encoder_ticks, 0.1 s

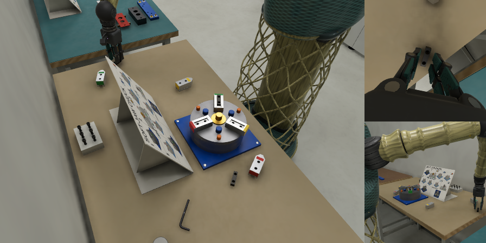R joints 114 53 24 92 109 45 10, 714 -528 40, 0 0 -100, 21 -98 0, 30. Torso joints 803. Base. Camera 1217 496 832, -44 -47 -76, -74 68 1
3347,2652,2321,3093,3284,2559,2160,30,803,0,0,2048

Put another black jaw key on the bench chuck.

3330,2647,2326,3083,3284,2548,2157,30,803,0,0,2048
